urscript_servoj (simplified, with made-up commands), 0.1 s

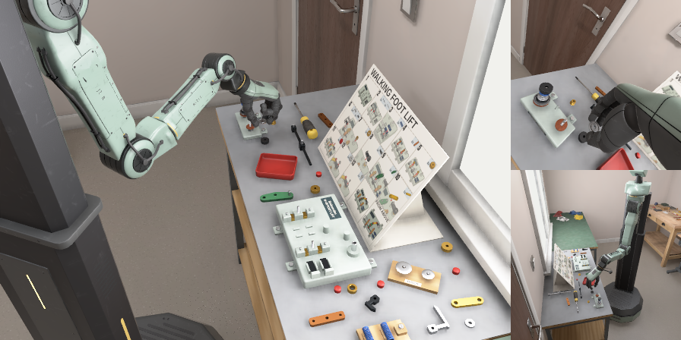R joints 15 6 101 -15 -72 24, 594 -173 85, 2 -2 -100, 78 -63 3, 20, tips 19 36 149, 31 75 150, 8 76 150, -14 50 72. Torso joints 735. Base. Camera -578 -664 965, 70 31 -65, 37 -93 -5
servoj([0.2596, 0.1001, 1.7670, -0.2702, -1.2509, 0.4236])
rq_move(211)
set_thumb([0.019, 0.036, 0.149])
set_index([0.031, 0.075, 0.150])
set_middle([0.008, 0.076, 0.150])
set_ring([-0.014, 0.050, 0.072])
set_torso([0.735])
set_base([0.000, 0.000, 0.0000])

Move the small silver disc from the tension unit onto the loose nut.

servoj([0.2732, 0.0862, 1.7130, -0.2718, -1.1818, 0.4290])
rq_move(244)
set_thumb([0.020, 0.043, 0.147])
set_index([0.030, 0.071, 0.150])
set_middle([0.008, 0.074, 0.149])
set_base([0.000, 0.000, 0.0002])
